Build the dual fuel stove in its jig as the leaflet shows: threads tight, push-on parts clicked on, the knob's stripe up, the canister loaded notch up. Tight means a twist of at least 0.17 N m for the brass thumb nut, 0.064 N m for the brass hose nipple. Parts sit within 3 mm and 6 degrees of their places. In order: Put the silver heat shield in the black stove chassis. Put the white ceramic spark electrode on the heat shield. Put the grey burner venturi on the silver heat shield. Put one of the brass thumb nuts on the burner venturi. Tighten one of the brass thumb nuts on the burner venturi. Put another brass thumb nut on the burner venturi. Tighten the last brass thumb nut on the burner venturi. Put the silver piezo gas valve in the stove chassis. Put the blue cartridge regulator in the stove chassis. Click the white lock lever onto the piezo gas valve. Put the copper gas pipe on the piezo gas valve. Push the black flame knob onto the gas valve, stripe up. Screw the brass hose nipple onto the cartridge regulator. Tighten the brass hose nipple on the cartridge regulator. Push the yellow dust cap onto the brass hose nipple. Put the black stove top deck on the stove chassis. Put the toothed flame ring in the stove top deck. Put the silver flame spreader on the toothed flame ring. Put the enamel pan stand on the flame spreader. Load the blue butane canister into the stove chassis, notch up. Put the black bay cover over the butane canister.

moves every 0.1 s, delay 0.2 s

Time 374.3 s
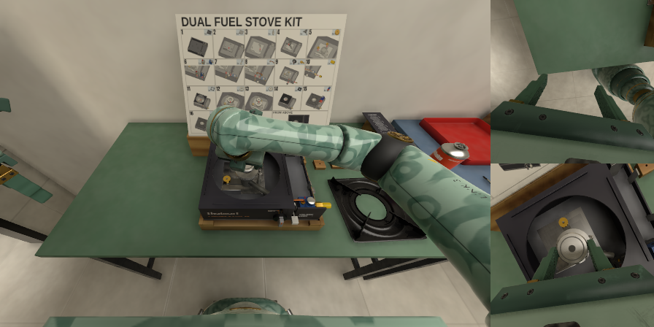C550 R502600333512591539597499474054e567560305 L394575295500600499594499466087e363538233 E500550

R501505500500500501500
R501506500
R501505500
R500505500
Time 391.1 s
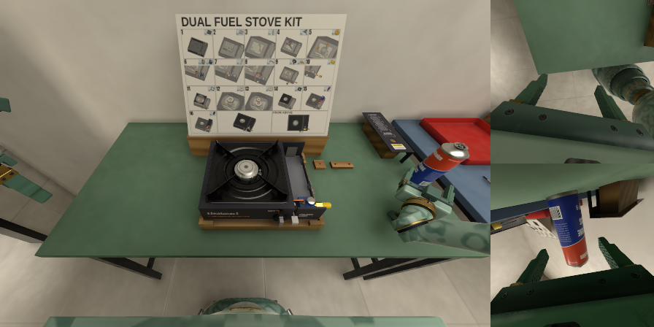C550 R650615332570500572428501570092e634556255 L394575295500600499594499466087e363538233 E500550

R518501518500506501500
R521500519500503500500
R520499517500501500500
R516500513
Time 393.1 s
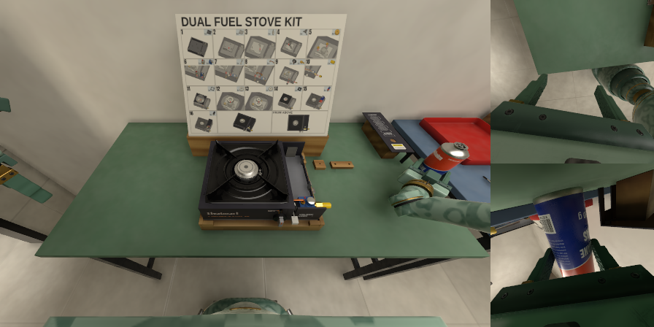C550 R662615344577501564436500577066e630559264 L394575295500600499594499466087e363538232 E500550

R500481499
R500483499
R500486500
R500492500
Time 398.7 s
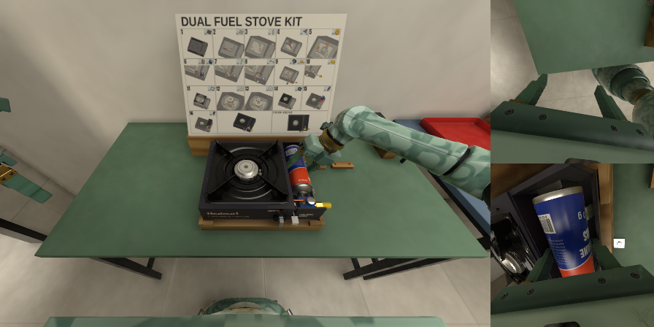C550 R544615340452588498588548500069e615559284 L394575295500600499594499466087e363538232 E500550

R515474499
R513476500
R510481500
R505489500
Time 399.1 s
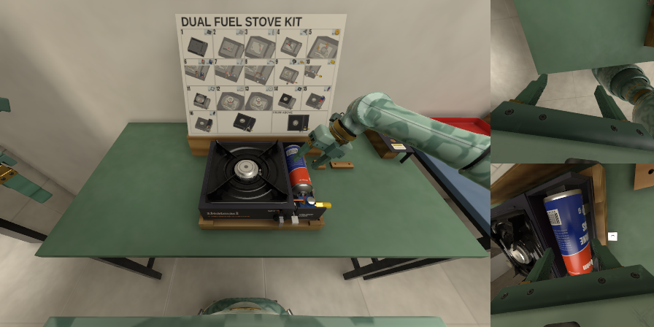C550 R549606341452588499588548500070e617556283 L394575295500600499594499466087e363538232 E500550

hold
hold
hold
R495499500499503498460
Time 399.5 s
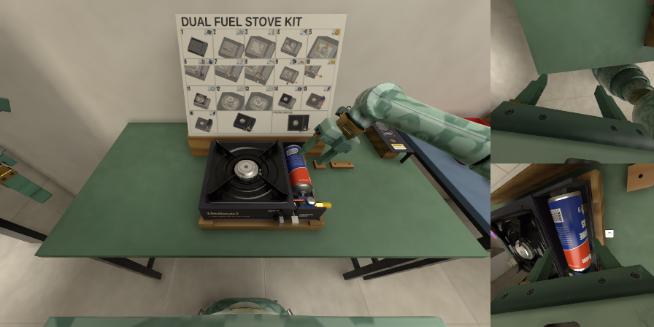C550 R551602341452588498588548500070e619553282 L394575295500600499594499466087e363538232 E500550

R488497500499507495460
R478493502497513492461
R469491503496518489500
R462490503495521487500
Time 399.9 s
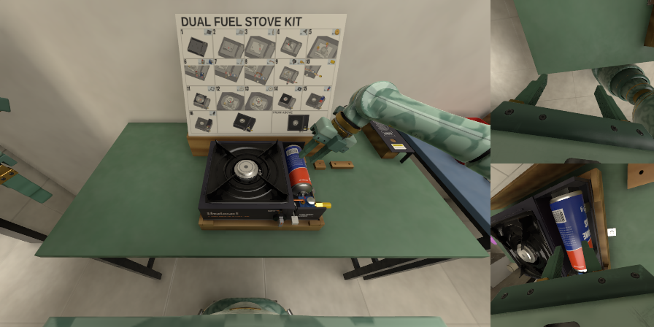C550 R547602341456590500590544493026e618552283 L394575295500600499594499466087e363538232 E500550

R459489503494523485500
R458487503494525485500
R458487502494525485500
R461488501495523486500
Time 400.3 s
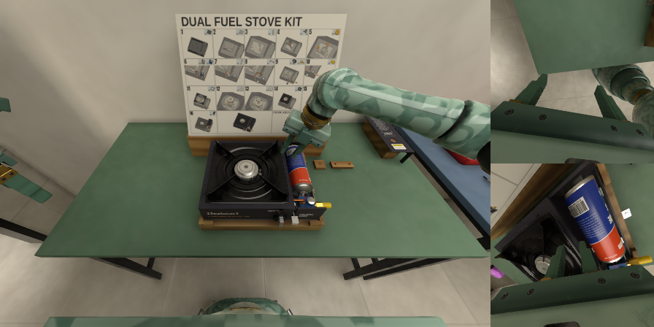C550 R532598343476597503589524462026e606545295 L394575295500600499594499466087e363538233 E500550

R466489501495521487500
R475491501496516491500
R483494500498510494500
R492497500499505497500
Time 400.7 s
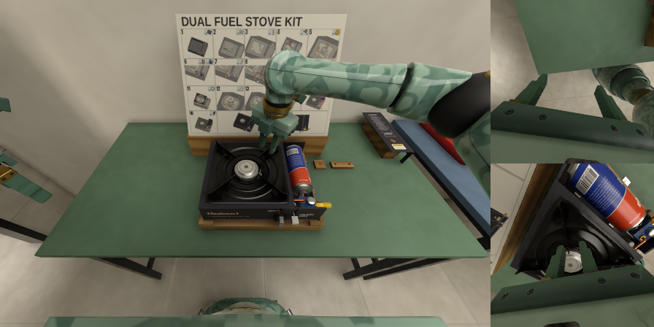C550 R516593343496600500575503434026e583534305 L394575295500600499594499466087e363538233 E500550

hold
hold
hold
R500504499
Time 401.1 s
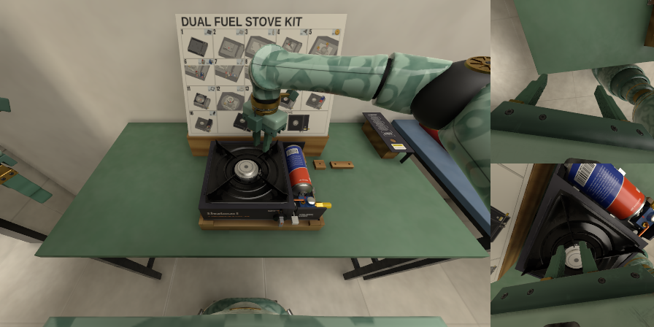C550 R513592343500600499571499429026e575530307 L394575295500600499594499466087e363538232 E500550

R500509499
R501515499
R501519500501500501500
R501520500
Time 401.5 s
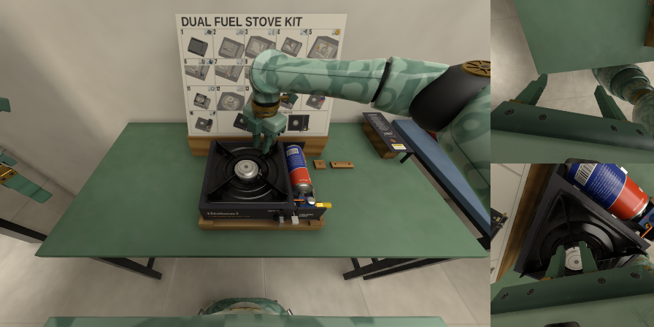C550 R513595343500600499571499429026e575532307 L394575295500600499594499466087e363538232 E500550

R501517499
R501512499
R500507499
R500503500
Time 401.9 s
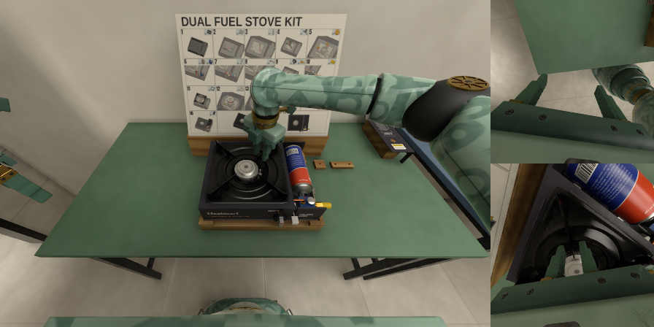C550 R513602343499600500571500429026e576537307 L394575295500600499594499466087e363538232 E500550

hold
hold
hold
R500499499500500500474
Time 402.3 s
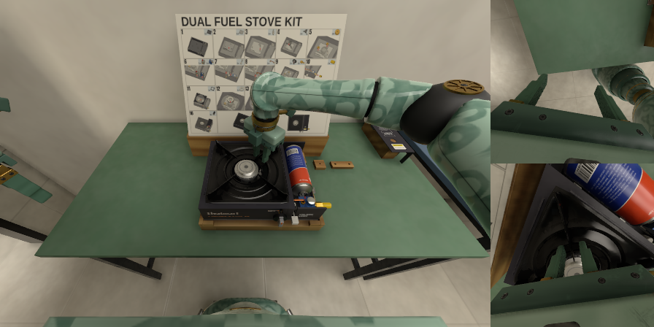C550 R513604343499600500571500429026e576538307 L394575295500600499594499466087e363538232 E500550

hold
hold
hold
hold
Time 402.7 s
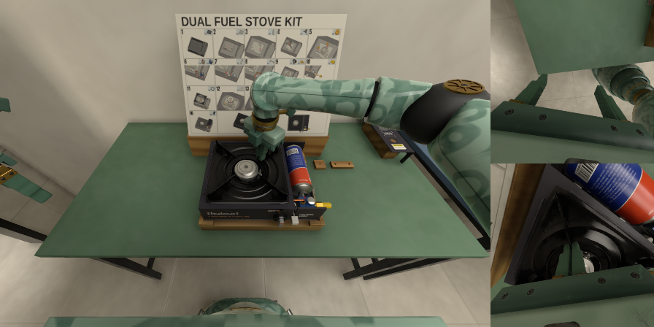C550 R513604343499600500571500429002e576538307 L394575295500600499594499466087e363538232 E500550

hold
R500500501
R500500502
hold
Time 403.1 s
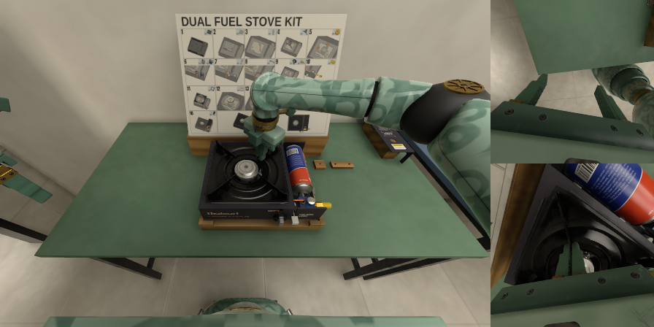C550 R513604343499600499571500429002e576538307 L394575295500600499594499466087e363538232 E500550

hold
hold
R500500500500500500516
hold
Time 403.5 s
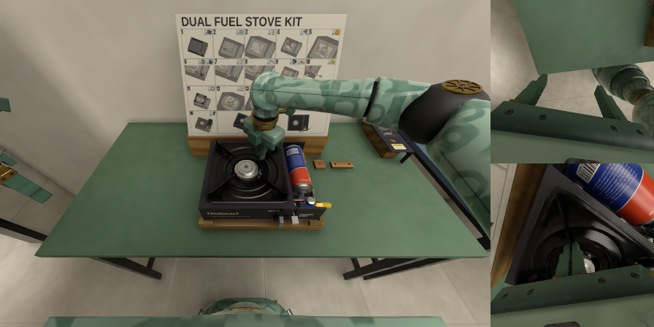C550 R513604344499600499571500430002e576538307 L394575295500600499594499466087e363538233 E500550

hold
hold
R500496500
R500491500
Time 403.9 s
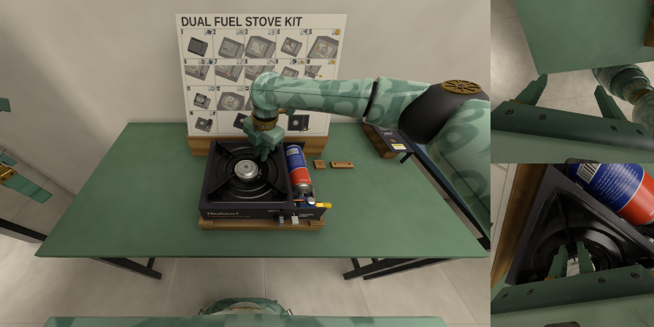C550 R513604344500600499571500430018e575538307 L394575295500600499594499466087e363538232 E500550

R500484499
R500478499
R500476500
R500481500
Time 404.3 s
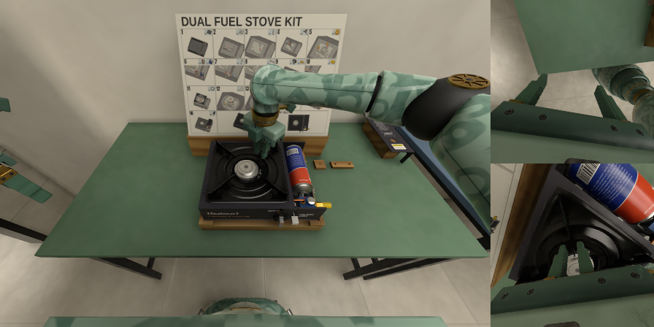C550 R513599344499600499571500430018e576536307 L394575295500600499594499466087e363538232 E500550

R501488499
R501495499
hold
hold
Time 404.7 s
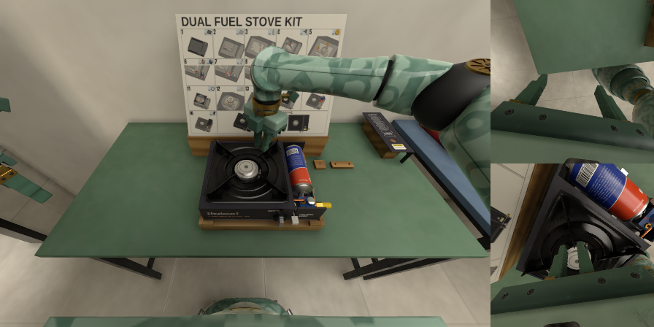C550 R513593344499600500571500430018e576531307 L394575295500600499594499466087e363538232 E500550

R509499502501498500540
R520499506502495499540
R537498510502491499540
R550498513503487499540
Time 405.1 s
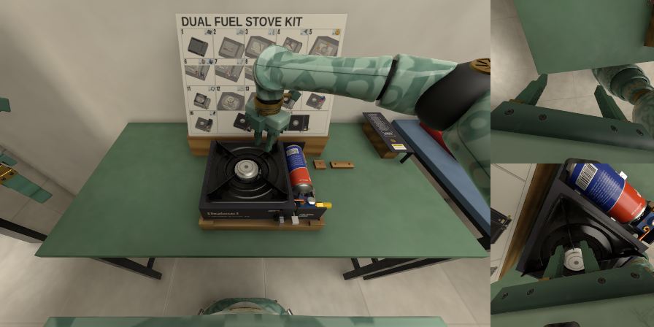C550 R516592345500600500572501431045e577531307 L394575295500600499594499466087e364538232 E500550

R558498516504485498536
R562498517504484498500
R563498517504484498500
R564497518504483498500
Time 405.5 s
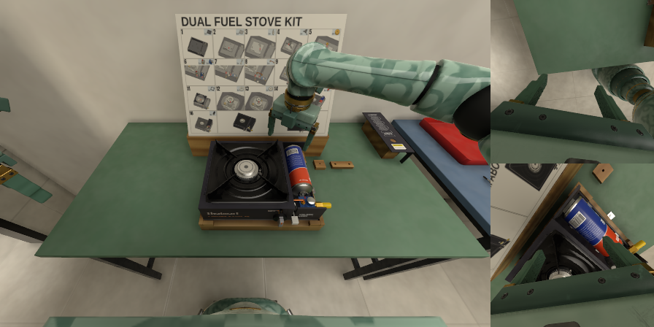C550 R536592351501600505584502446106e591533303 L394575295500600499594499466087e363538232 E500550

R563497518504484497500
R563497518504484497500
R563498517505484498500
R563498517505484498500
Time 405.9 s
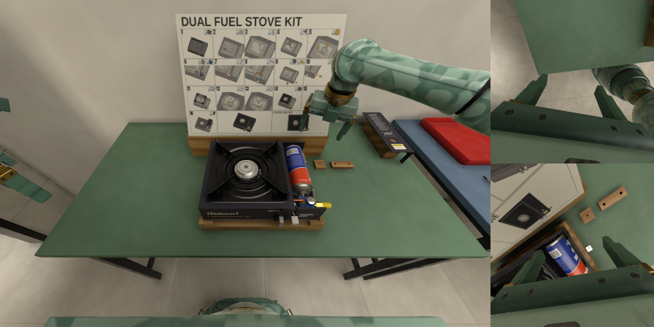C550 R563591359501599511595502468106e605536295 L394575295500600499594499466087e363538232 E500550

R560497516504484497500
R554497515504486498500
R541498512503489498500
R527499508502493498500
